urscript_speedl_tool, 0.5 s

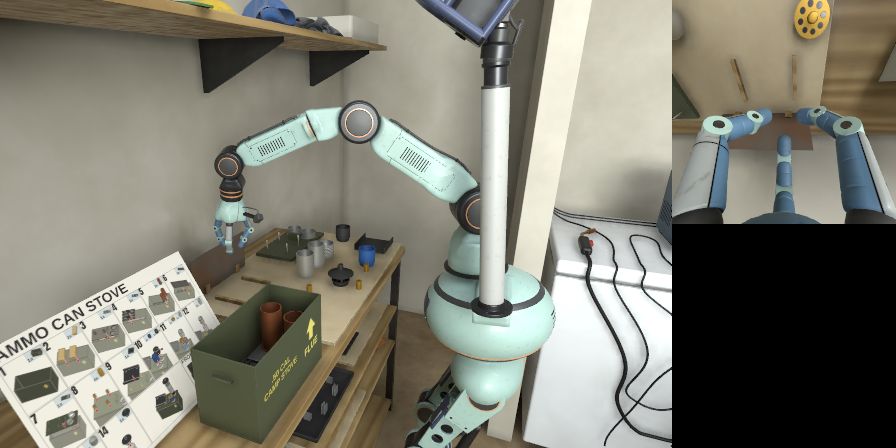R -298 465 1117, -10 99 13, -83 -1 -56, 33, tips 0 -25 146, 21 12 146, -21 13 146. Base. Camera 659, 0 34 94, 100 0 0

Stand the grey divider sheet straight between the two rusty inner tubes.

speedl(in_tool([-0.207, 0.002, 0.064, -0.28, -0.05, 1.42]), a=5)
rq_move(195)
set_thumb([0.000, 0.000, 0.000])
set_index([0.000, 0.000, 0.000])
set_middle([0.000, 0.000, 0.000])
set_base([0.000, 0.000, 0.000])
